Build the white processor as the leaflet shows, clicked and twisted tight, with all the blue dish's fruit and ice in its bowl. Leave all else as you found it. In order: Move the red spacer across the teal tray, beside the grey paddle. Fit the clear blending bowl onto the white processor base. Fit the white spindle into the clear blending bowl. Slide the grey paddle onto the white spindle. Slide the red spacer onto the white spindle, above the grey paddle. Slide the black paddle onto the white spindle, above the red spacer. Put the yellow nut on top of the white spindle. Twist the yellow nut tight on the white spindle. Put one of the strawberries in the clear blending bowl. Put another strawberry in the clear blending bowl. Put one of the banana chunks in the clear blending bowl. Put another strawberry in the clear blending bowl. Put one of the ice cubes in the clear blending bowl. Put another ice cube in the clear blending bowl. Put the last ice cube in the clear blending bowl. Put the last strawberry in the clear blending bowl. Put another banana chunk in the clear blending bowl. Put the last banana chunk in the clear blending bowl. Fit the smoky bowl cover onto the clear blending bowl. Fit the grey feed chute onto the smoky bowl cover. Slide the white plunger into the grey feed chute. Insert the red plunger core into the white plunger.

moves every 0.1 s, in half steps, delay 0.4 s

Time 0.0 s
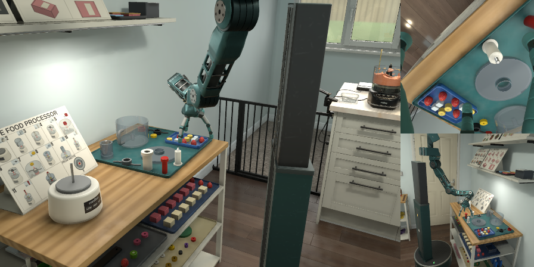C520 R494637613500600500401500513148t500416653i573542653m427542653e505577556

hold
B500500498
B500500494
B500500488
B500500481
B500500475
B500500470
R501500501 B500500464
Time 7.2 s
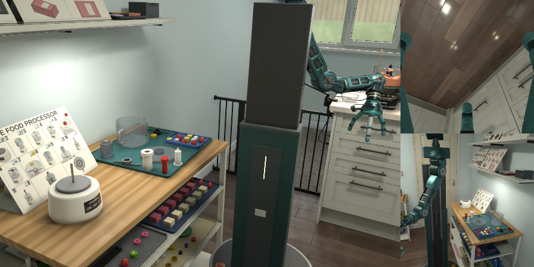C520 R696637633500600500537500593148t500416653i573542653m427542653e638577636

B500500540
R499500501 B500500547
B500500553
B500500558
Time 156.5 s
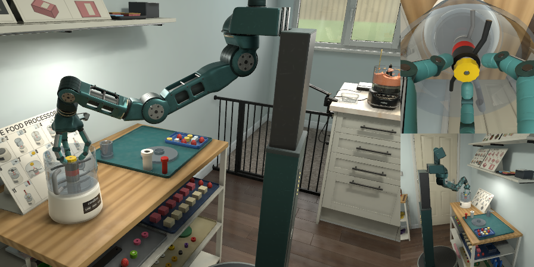C520 R395623515505599490568490428046t500469652i527516652m472516652e463585531

Rt500511500i491495500m509495500
R500500503t500511500i490494500m510494500
Rt500502499i497498499m504498499
Rt500511495i487492493m516491492
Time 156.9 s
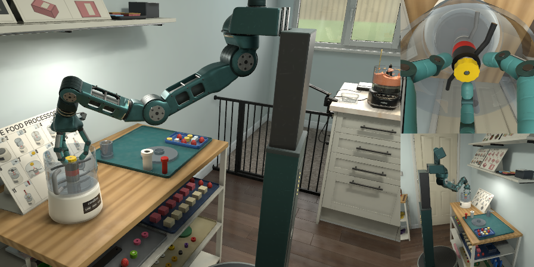C520 R395623515505599491569490429047t500468652i528516653m472516652e463585531

Rt500521488i475486483m528484481
Rt500530483i467481475m537479472
Rt500530482i467481474m537478470
R501498501500508500500t500529483i467481475m537479471
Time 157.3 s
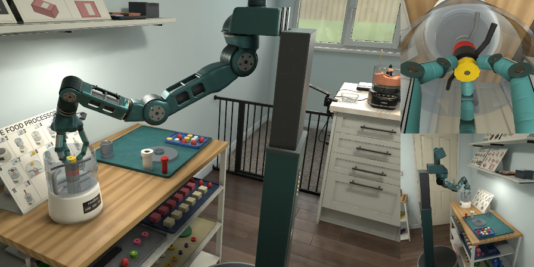C520 R395623515505599491569489429032t500476652i520511652m478513653e463585531

R501498501500526500500
R501496501500550500500
R501498501500572500500
R501498501500578500500
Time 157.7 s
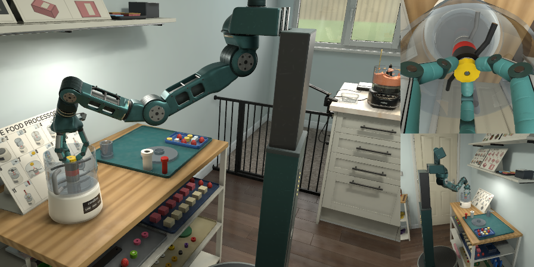C520 R395623515505599491569490428027t500478651i518510650m479512651e463585531

R503496503500570500500
R501496501500558500500
R497496503499548501500i470483477
R496498504499536501500
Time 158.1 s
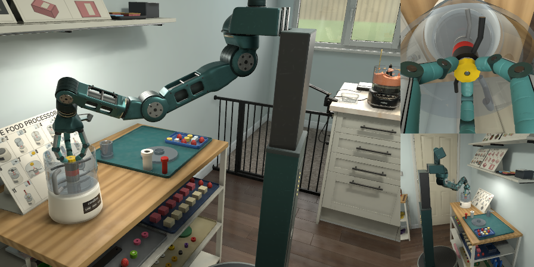C520 R395623515501599489535490407028t500478651i518510650m479512651e460578529

Rm539477469
Rt500526484i468482476m539477469
hold
hold
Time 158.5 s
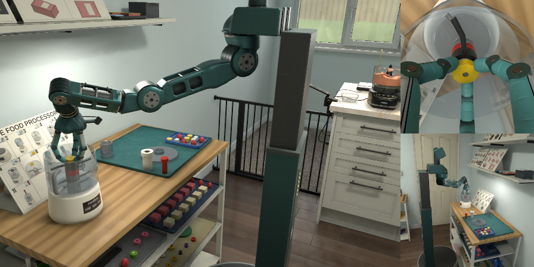C520 R396623515496599490497490401027t500480650i517510650m478513652e458571528

Rt500515492i480489489m524486486
Rt500501499i498499499m503498499
R499498501500504500500t500499500i501500500m499500500
Rt500499500m499501500
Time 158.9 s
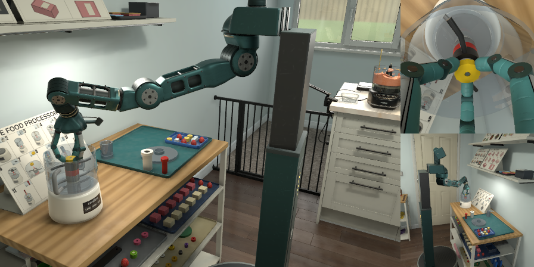C520 R395623515496599490493490401027t500480650i518510650m478512652e458570528

Rt500499500i500500499m499501500
Rt500498500i501500500m498501500
R500500500t500494501i505503500m496503500
Rt500493501i507504501
Rt500494501
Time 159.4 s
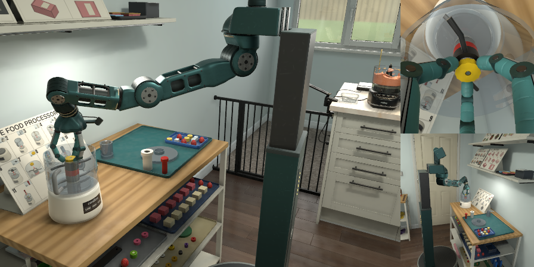C520 R395623515496599490491490401032t500478651i521512651m476514652e457569528

R501500499t500496501
R501490499500488500500
R500470500500464500500
R500454500500444500500
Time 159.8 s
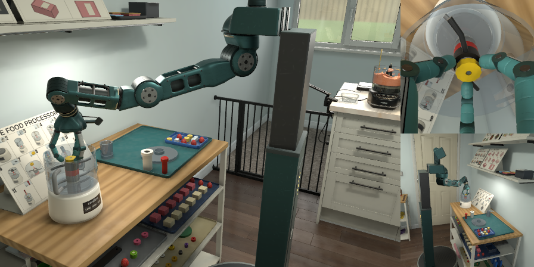C520 R395623515496599490491490401044t500471651i526515651m473516652e457569528

R500444500500436500500t500499500
R497438508500444500500
R490432525501466501500
R482436552503486503500
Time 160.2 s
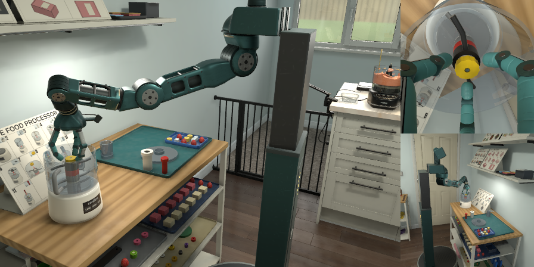C520 R395619515498599489509489401047t500469652i528516652m472516652e458573528

R470454585504498504500
R464472612504504504500
R471482622504506504500
R479486625505506506500
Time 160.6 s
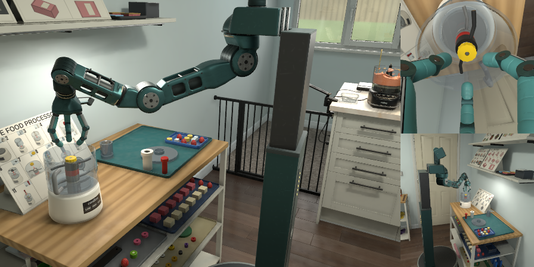C520 R394605519501599490541490410048t500468652i528516652m472516652e457572531

R489494624505510506500
R502500623504512504500
R513506624503514503500
R525514621503516503500
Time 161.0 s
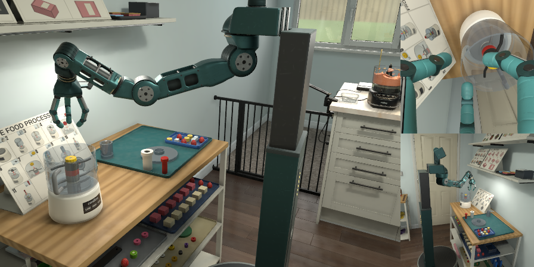C520 R388599543497600493540495408048t500468652i528516652m472516652e453572544

R536522619503518500500
R546528615503518500500
R556532609501520499500
R564536602501522499500
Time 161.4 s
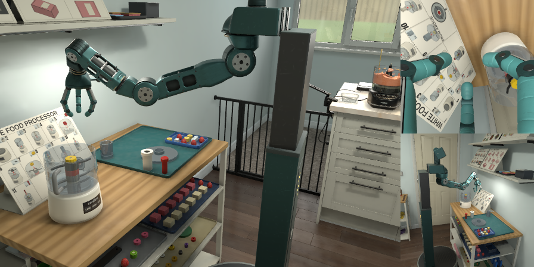C520 R389599570494600496531498405048t500468652i528516652m472516652e455578558

R568540598501522499500
R571542595500522497500
R574542595500524497500
R574542595500524497500
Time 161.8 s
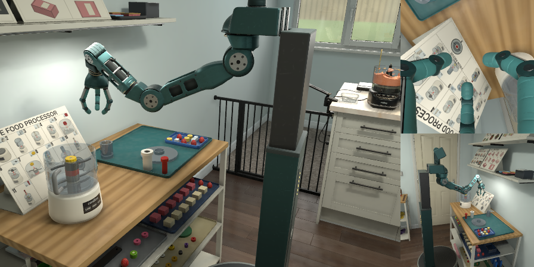C520 R400606594493600498517499401048t500468652i528516652m472516652e461589571

R573544594502524496500
R574544592502522496500
R574542592500522497500
R573542594500524497500
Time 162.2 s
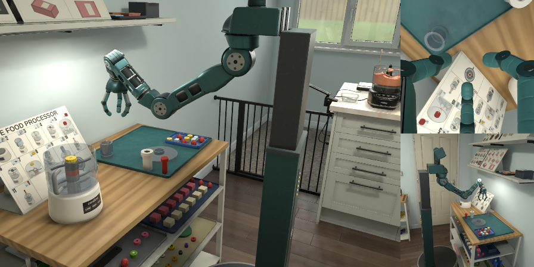C520 R417615615494600499499499400048t500468652i528516652m472516652e471598582

R573542594500524497500
R574544592500522497500
R574544592500522497500
R573542594501524499500
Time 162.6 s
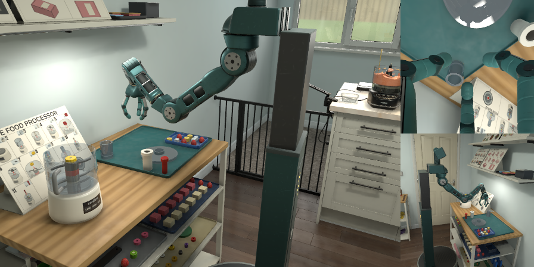C520 R433624635496600499482499402048t500468652i528516652m472516652e481604592

R573542594501522499500
R574542595501522499500
R573542594501522499500
R570544591501522499500
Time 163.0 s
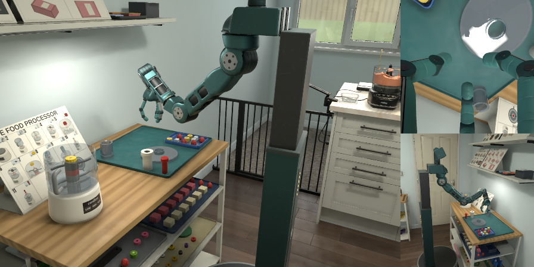C520 R450634655498600499465498406048t500468652i528516652m472516652e489605601

R567548585502520496500
R552550566503516497500
R528552537503510500500
R508542512
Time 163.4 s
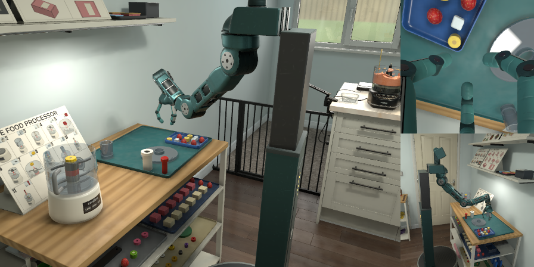C520 R466643675499600499450499413048t500468652i528516652m472516652e497602611

hold
R499504499
hold
hold
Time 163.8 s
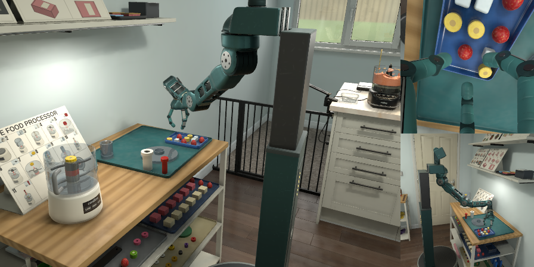C520 R476654687500600499441499419048t500468652i528516652m472516652e499598616

Rt500504500i497498500m504498500
hold
Rt500504500m504498500
Ri498499500m503498499
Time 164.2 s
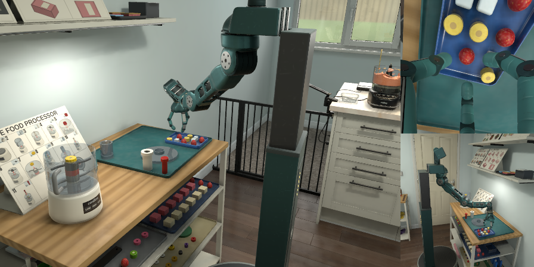C520 R476656687500600500442500419048t500468652i528516652m472516652e499599616

Rt500508498i490494497m510494496
Rt500499500i501500500m501500500
R499508501t500498500i501501501
R496526501499500499500t500497501m495503502
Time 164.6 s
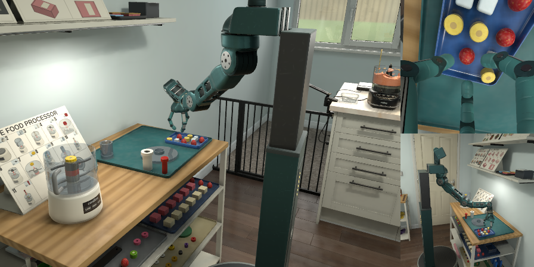C520 R476656687500600500442500419040t500472652i525515652m476514652e499599616

R496540501
R497544500500498500500
R500540500
R500532500
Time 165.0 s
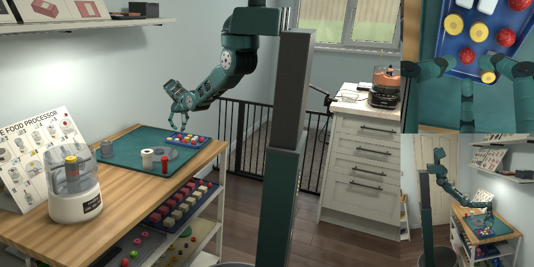C520 R475657687500600500442500419036t500473652i523513652m478513652e499598616

R500522500
hold
R500502500
hold
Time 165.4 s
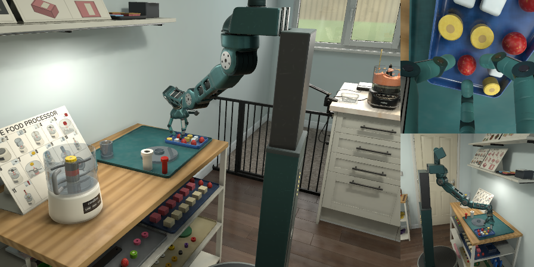C520 R475666687500600499442500418038t500473652i524514652m476514652e498596618

hold
Rt500504500i496498500m504498500
hold
Rt500504500i496498500m504498500
Rt500504500i496498500m504498500
Rt500504500i496498500m504498500
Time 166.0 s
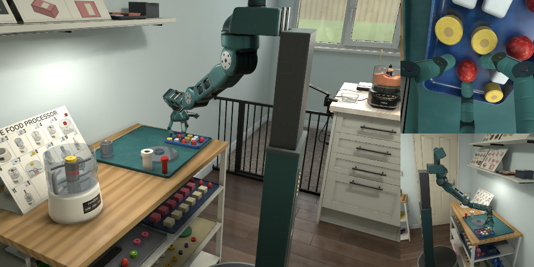C520 R475668687500600500442500418038t500473652i524514652m476514652e498595618

Rt500504500i496498500m504498500
Rt500502499i497498498m503498498
Rt500506497i492495496m508495496
Rt500510495i487493493m513492493
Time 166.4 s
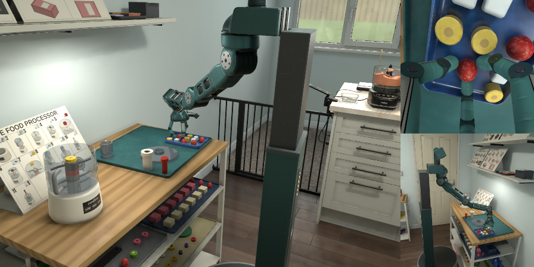C520 R475668687500600500442500418027t500479652i519511653m481511653e498595618

hold
R500490500
R500468500i488493494
R497440497
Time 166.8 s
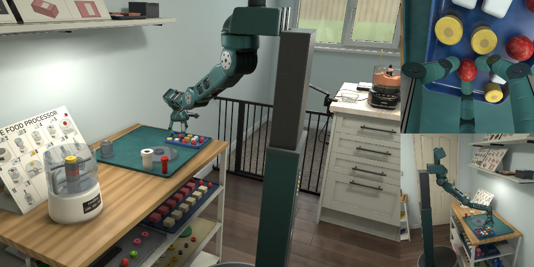C520 R475668687500600500442500418024t500480652i517510652m482510652e498595618

R491414490500498500500
R480398478500494500500
R463396460499488499500
R447404445499484499500
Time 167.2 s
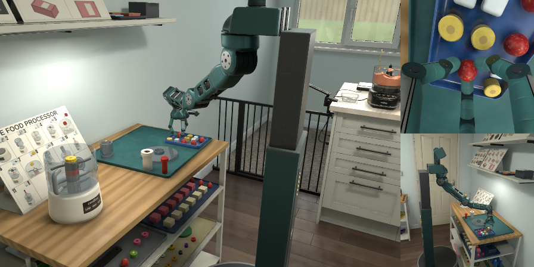C520 R475661687500600500442500418023t500480652i517510652m483510652e499598616

R434420431499480499500
R424434420499476499500
R419446415499474499500
R417452413497476500500
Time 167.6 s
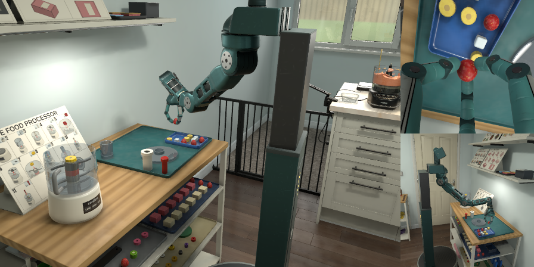C520 R467640680500600501449501414023t500480652i517510652m483510652e495600612

R417452413497476500500
R419452412499474501500
R420456410499472501500
R423458408500472500500
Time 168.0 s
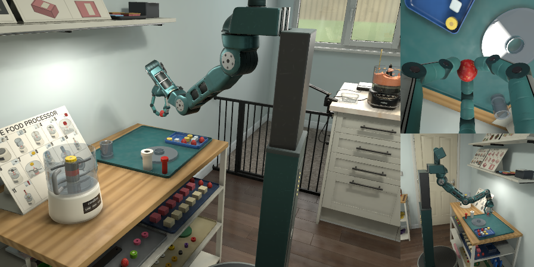C520 R450627662501600500465501406023t500480652i517510652m483510652e486599604

R428460404500474500500
R431464401499474501500
R435468397497472500500
R438470394499470499500
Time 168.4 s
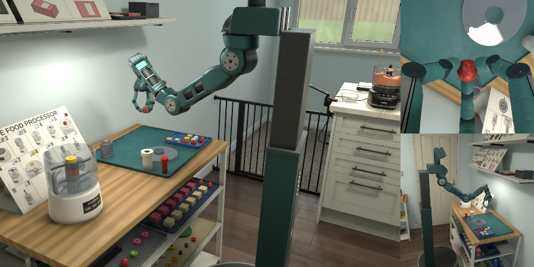C520 R432617643501600500485501401023t500480652i517510652m483510652e476596595

R442474390500470500500
R447480386499472501500
R451482382499472501500
R457488382500470500500
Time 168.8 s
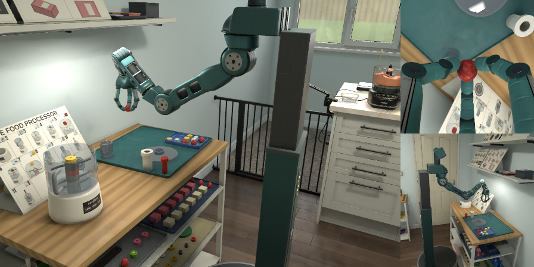C520 R417610621501600500506500400023t500480652i517510652m483510652e467592584

R463492380500470500500
R467494378499472501500
R471498377497472500500
R477504377497470500500
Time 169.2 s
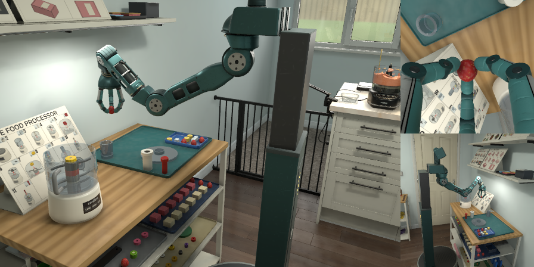C520 R406606595501600501528500404023t500480652i517510652m483510652e461590570

R483508375499470501500
R487512373500472500500
R493516374500474500500
R495518377499474501500
